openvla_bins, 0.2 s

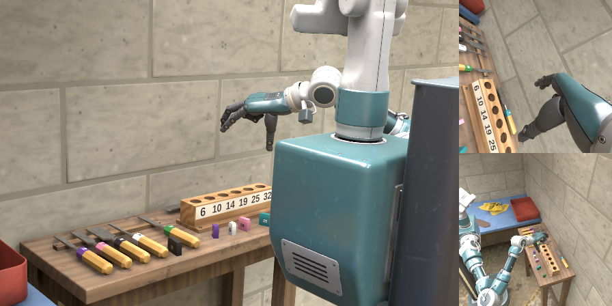R 41 -40 1389, -34 71 62, -91 -42 -2, 96, tips 15 -12 123, 24 103 125, 6 106 125, -10 40 66, -22 39 60. Base. Camera 502, 5 -97 -24

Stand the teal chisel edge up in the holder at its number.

115 143 152 111 148 131 209 128 136 128 128 120 128 128 120 128 128 128 128 128 128 128 128 128 128
